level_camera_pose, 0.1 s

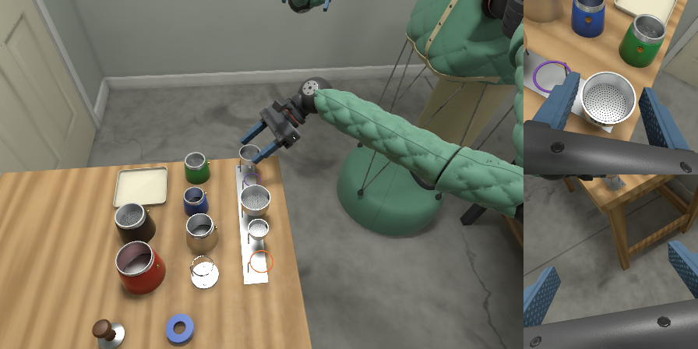R 136 479 995, -24 61 -75, -96 -3 28, 110. L -9 666 597, -74 57 -35, -43 0 90, 61. Camera 757, 2 79 61, 100 -3 0
R534620499476561425404497528110 L498667399426557465457500590061

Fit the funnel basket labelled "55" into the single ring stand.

L498667399426557465457500590050
